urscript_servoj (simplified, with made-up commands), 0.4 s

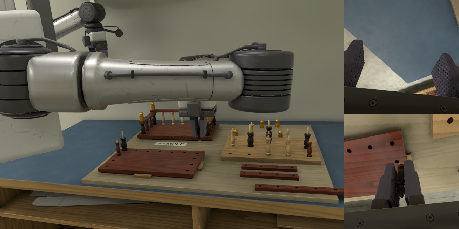R joints 85 30 -91 113 84 -88 38, 450 -79 101, 0 0 -100, 71 -71 0, 11. L joints 153 85 -127 129 110 -106 46, 321 404 292, 0 0 -100, 0 -100 0, 94. Torso joints 262. Base. Camera 24 -777 379, 43 86 -26, 88 -46 -8
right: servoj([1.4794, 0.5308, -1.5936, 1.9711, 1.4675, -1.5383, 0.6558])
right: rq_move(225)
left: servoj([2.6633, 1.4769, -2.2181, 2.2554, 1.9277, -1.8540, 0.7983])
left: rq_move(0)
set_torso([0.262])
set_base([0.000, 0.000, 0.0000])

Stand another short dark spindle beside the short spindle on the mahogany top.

right: servoj([1.4726, 0.4002, -1.5995, 2.1610, 1.4597, -1.5637, 0.9748])
right: rq_move(254)
left: servoj([2.6646, 1.4762, -2.2170, 2.2537, 1.9289, -1.8557, 0.7975])
set_base([0.000, 0.000, -0.0007])
